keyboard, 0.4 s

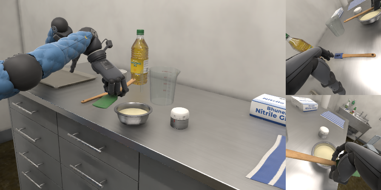R -87 311 889, 6 99 15, 72 7 -69, 3, tips 16 32 107, 25 57 109, 6 45 63, -14 43 56. L -254 296 1189, 0 100 0, -100 0 -7, 96, tips 17 13 122, 29 -106 123, 6 -107 125, -18 -107 121. Camera 400, 1 32 95, 100 -3 0

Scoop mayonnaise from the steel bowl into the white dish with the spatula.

R> a48 f27 w55 q3 j1 x3 thumb 1 -2 1 index 0 3 1
